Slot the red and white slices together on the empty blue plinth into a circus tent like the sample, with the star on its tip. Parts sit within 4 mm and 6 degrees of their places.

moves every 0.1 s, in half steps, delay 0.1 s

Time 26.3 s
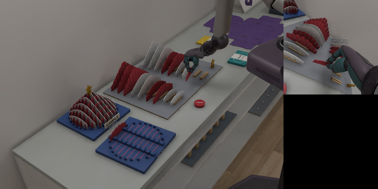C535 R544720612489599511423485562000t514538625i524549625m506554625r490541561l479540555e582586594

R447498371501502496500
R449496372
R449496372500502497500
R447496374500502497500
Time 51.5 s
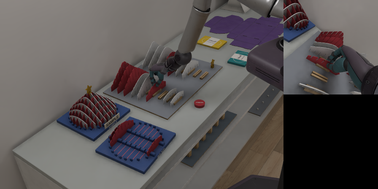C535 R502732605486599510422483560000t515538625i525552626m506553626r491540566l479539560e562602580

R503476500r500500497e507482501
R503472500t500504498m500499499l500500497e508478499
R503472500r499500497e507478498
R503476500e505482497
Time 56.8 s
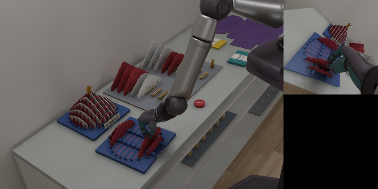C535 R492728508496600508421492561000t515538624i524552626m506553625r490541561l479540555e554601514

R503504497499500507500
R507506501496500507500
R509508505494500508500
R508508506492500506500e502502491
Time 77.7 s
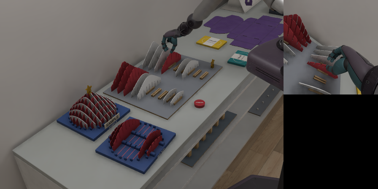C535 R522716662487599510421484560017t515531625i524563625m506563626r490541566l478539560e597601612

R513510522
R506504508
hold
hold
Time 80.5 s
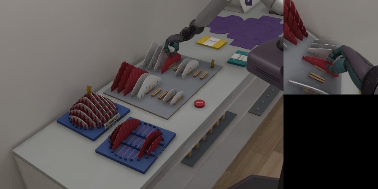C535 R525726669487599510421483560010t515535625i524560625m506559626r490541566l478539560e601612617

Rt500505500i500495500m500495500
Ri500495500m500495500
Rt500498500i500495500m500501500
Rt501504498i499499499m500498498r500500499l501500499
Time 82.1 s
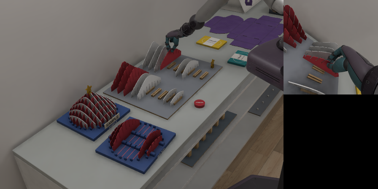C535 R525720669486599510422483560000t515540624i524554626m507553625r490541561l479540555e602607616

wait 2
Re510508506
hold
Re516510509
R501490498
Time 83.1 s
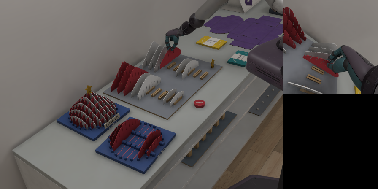C535 R525718669486599511421483560000t515540624i524554626m507553625r490541561l479540555e605605616

R493416462
R486428436500500497500
R480444412
R474462389500498497500
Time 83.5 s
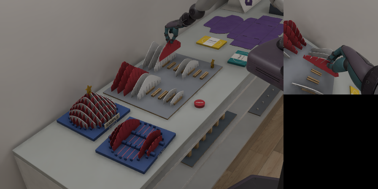C535 R524703664487599511422483560000t515540624i524554626m507553625r490541561l479540555e603592610

R472478376500498497500
R473492369
R471502368500498497500
R472508366
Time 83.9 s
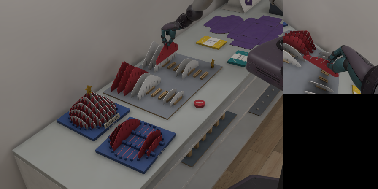C535 R519699643488599510421484559000t515540624i524554626m507553625r490541561l479540555e592580597

R471510368500500497500
R474510367498500496500e431484405
R473510369500498494500e437488401
R474510367e441492400
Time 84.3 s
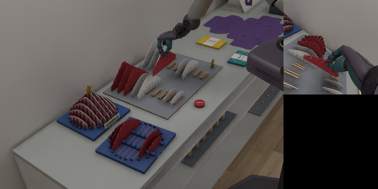C535 R514700623489599510420485559000t515540624i524554626m507553625r490541561l479540555e579576581

R471510368e443496394
R471510368500500497500e449500388
R471510368
R472510366500498497500
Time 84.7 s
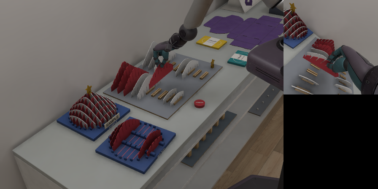C535 R508703598491599510419487558000t515540624i524554626m507553625r490541561l479540555e570574563

R472510366500498497500
R472510366501498496500
R472510366
R472510366500498497500
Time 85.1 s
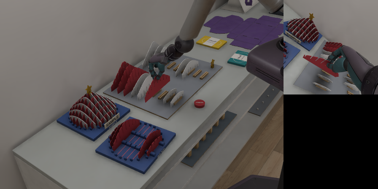C535 R503705575493599510419489557000t515540624i524554626m507553625r490541561l479540555e564576543

R471510368500498497500
R471510368e505530370
R472512366500498497500e507528396
R472512366e503526432
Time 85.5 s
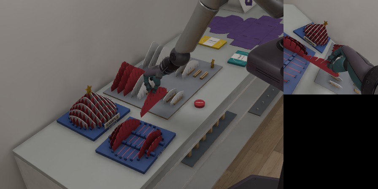C535 R498706555495599509418490557000t515540624i524554626m507553625r490541561l479540555e563580520

R473514369500500497500
R474520373500500497500
R476526380501500496500
R479530398500498497500
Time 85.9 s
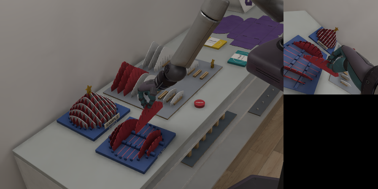C535 R492709529496599510417491556000t515540624i524554626m507553625r490541561l479540555e563584510

R484532418
R490530447
R495526472
R501518490
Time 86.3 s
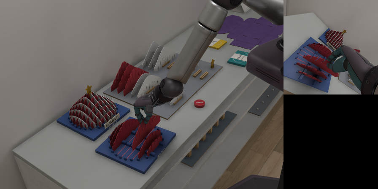C535 R489715513498599510417493555000t515540624i524554626m507553625r490541561l479540555e561590507

hold
R503502500
hold
hold
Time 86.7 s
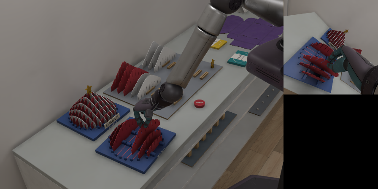C535 R488717512497600510417493555000t515540624i524554626m507553625r490541561l479540555e560593506

hold
hold
R503498503
hold
R503498503
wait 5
R499502502499496502500e501506493
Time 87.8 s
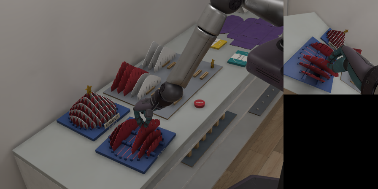C535 R489717512497600509417493555000t515540624i524554626m507553625r490541561l479540555e560592506

R499508502496490502500e501508490
R499510502
R502510501
R500510500
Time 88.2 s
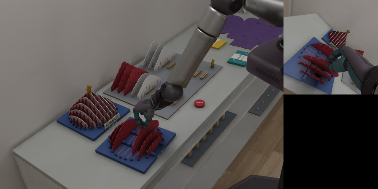C535 R488719512497600508415493552000t515540624i524554626m507553625r490541561l479540555e560593505

R501512498
R500514497
R500514494
R498510493502500501500
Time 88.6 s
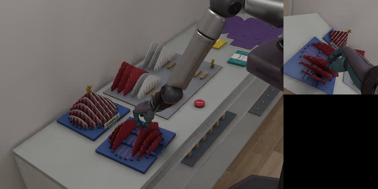C535 R488721512496600508415493552000t515540624i524554626m507553625r490541561l479540555e560595504

R499506492
R501502490502500504500
R502502491502500504500
R505502497500500506500
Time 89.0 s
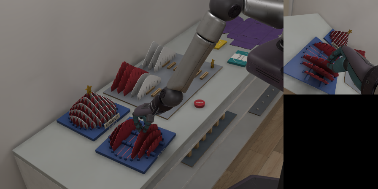C535 R487722510495600508415492552000t515540624i524554626m507553625r490541561l479540555e559597503

R507506504498498506500
R508508506495498506500
R508510506495500506500
R506506505
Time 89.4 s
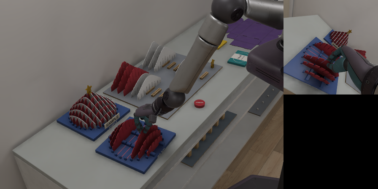C535 R488723511492599507415490551000t515540624i524554626m507553625r490541561l479540555e560598500

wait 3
Rt500503499m500499500
Rt500501500i500499500
Rt500499500i500501500m500501500
Rt500497500i500503500m500503500
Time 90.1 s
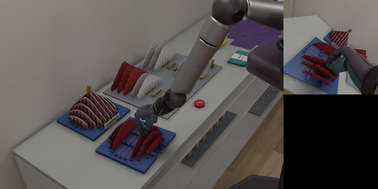C535 R488724511491599506415489552000t515539624i524554626m507553625r490541561l479540555e561599499

Rt500495500i500506500m500506500
Rt500492500i500509500m500508500r500500502l500500502
Rt500494500i500507500
Ri500503500r500500502
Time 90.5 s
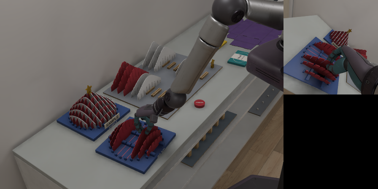C535 R488724511491599506415489552013t515533625i524561626m507561625r490541562l478540556e561599499

Rr500500502l500500501
Rl500500501
Rr500500502
Rr500499501l500499501
Rr500499501
Rr500499501
R502496501l501500501
R502486501
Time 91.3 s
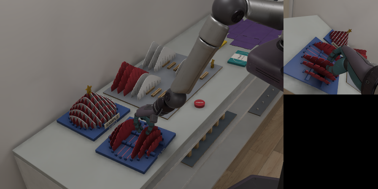C535 R488724511491599506415489552017t515531624i524563626m507562625r490540566l478539559e561599499

R503474503e507482501
R503452508e512464508
R503436518e515450516
R499430541
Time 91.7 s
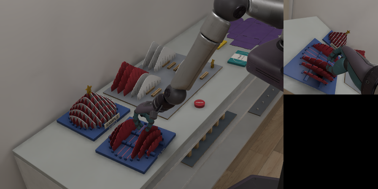C535 R488719512491599506415489552017t515531624i524563626m507562625r490540566l479540560e562596499

R497434568500502500500
R493448597
R491462618500504503500
R489480633e488492542
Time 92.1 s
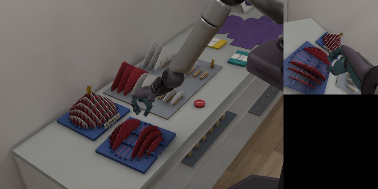C535 R487709524490599506415489552017t515531624i524563626m507562625r490540566l479540560e564586505

R491490637502504501500
R491500640502504501500
R491502640502504501500
R491504640500504503500
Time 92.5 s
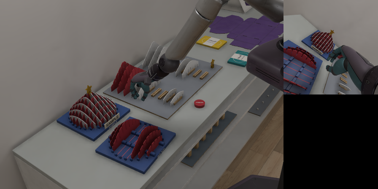C535 R485707544490599507417488554017t515531624i524563626m507562625r490540566l479540560e561585514

R491504637500504503500
R491504637500504503500
R491504637502504501500
R490504638502504501500
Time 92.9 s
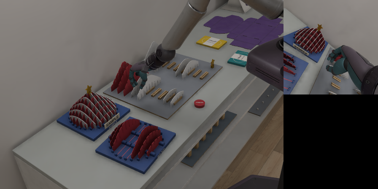C535 R482708571489599508418486556017t515531624i524563626m507562625r490540566l479540560e557586533

R490504638503504503500
R491504637502504504500
R491504637
R491506634500504503500
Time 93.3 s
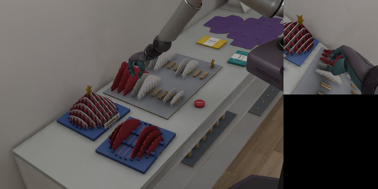C535 R480709595488599509420485558017t515531624i524563626m507562625r490540566l479540560e556590551

R492508627
R493510610502504501500
R494512590
R496512563
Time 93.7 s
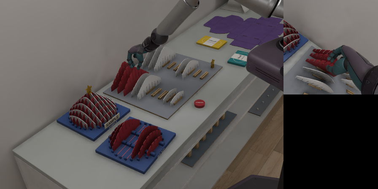C535 R478711617488599509421485559017t515531624i524563626m507562625r490540566l479540560e557597566

R502512538500502503500
R503508518
hold
R502498501502500501500
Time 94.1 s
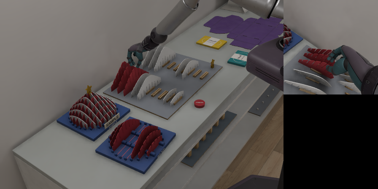C535 R478713623487599510422484560017t515531624i524563626m507562625r490540566l479540560e558601571

hold
hold
hold
hold
R504498498
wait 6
R503508500
R502520501
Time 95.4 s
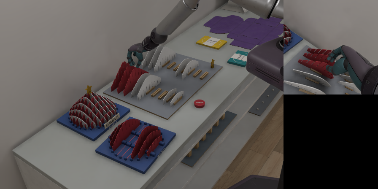C535 R477713624487599510422483560017t515531624i524563626m507562625r490540566l479540560e558602571

R502530501
R502532501
R504526498
R505520497500498500500
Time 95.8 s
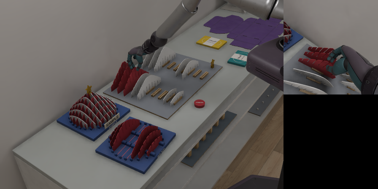C535 R477719624487599510422483560017t515531624i524563626m507562625r490540566l479540560e557605573

hold
hold
hold
Rt500505500i500493500m500495500
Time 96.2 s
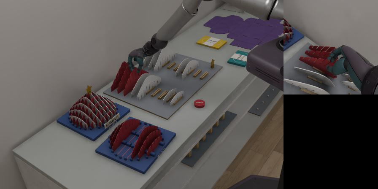C535 R478721624487599510421483559017t515531624i524563626m507562625r490540566l479540560e557607574

hold
Rt500505500i500493499m500495500
Rt500505500i500493499m500494500
Rt500505500m500495500
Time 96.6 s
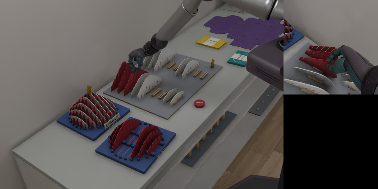C535 R478721624487599510421484559005t515536625i524555626m507557625r490540566l479540560e557607574

Rt500505500m500494500
Rt500502499i499499499m499499499
Rt501504498i499498499m499499499r500500498l500500498
Rr500500497
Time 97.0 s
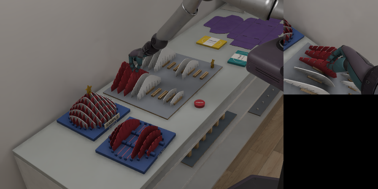C535 R478721624487599510421484559000t515538625i524553625m506553626r490540566l479540560e557607574

R503492500t501506498i499496499m500497499r500500497l500500497
R503482500r500500497
R503474500
R503470500
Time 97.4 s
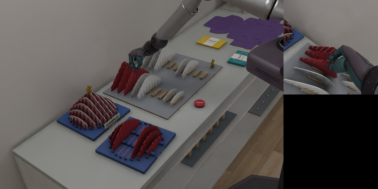C535 R478719624487599510421484559000t515539624i524552625m506552625r490540562l479540556e557606574

R504472498t500506499r500501499l500501499
R504476498
hold
R503490500
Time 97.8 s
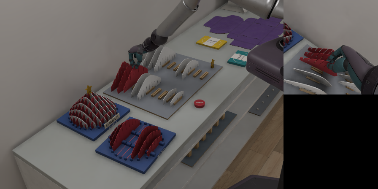C535 R478715624487599510421483559000t514539625i524552625m506553625r490541561l478541555e558603573

hold
hold
R503488500
R503476500
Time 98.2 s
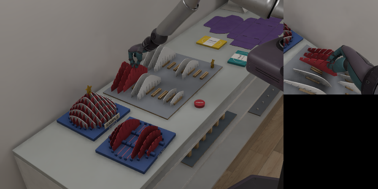C535 R478715624487599510421484559000t514539625i524552625m506553625r490541561l478541555e558602572

R501452498
R503430497
R502414486
R502408473
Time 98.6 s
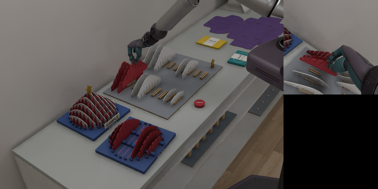C535 R477706623487599510421483559000t514539625i524552625m506553625r490541561l478541555e559597570

R500416445498500499500
R501426422500500497500
R499444397501498496500
R498458382501498496500
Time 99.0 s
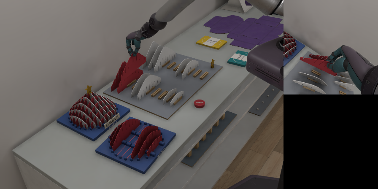C535 R477693614487599510421484559000t514539625i524552625m506553625r490541561l478541555e560587559

R498472372500498494500
R498482370
R498490367500498494500
R498494367
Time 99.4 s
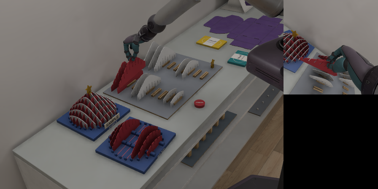C535 R476688592490599510420486558000t514539625i524552625m506553625r490541561l478541555e559582536

R498496367501498496500
R498496367501498496500e520542354
R498496367501498496500e527550357
R496496366500498494500e535554367
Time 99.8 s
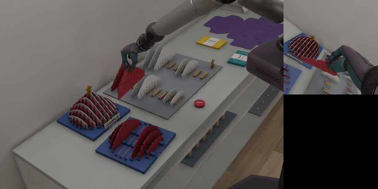C535 R476688572492599510419488557000t514539625i524552625m506553625r490541561l478541555e561586512

R498498367e540556379
R498502367498498496500e541560390
R497510368500498497500e542564402
R497520371501498496500e539568415
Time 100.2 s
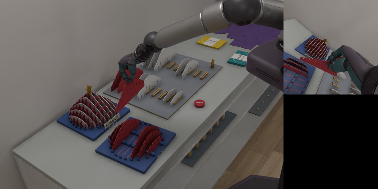C535 R475688546495599509418491556000t514539625i524552625m506553625r490541561l478541555e568595490

R498536385501498496500e532568432
R499550402e519556456
R500568429500498497500e505546478
R501580453e494548492
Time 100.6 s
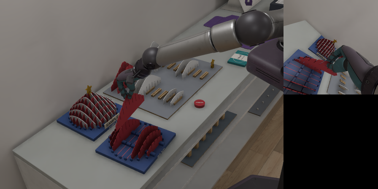C535 R474693528497599510417492555000t514539625i524552625m506553625r490541561l478541555e574606477

R501582474
R502574488
R503556497
R503538500
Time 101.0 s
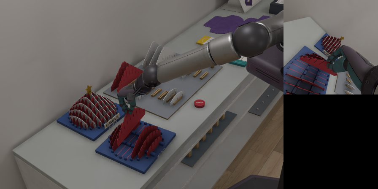C535 R474708521498600510417493555000t514539625i524552625m506553625r490541561l478541555e572614476

R502520501
hold
hold
hold
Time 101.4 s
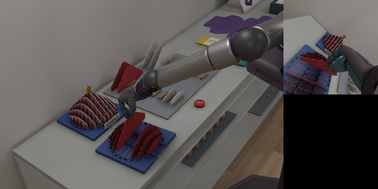C535 R474712521498600509417493555000t514539625i524552625m506553625r490541561l478541555e572617476

hold
hold
R502498501
R500498503
hold
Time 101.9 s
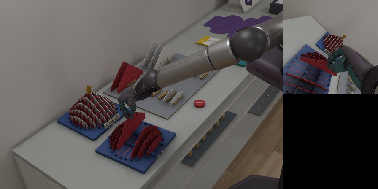C535 R474712521498600509417493555000t514539625i524552625m506553625r490541561l478541555e572617476

hold
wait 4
R504502501497504503500
R504506501495506503500
R506510500496506502500
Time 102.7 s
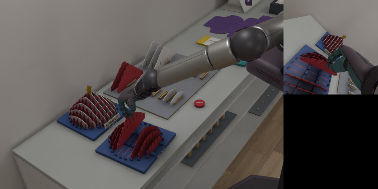C535 R474712522497600509417493555000t514539625i524552625m506553625r490541561l478541555e571618477

R503510500
R501512498
R501512498
R500514497
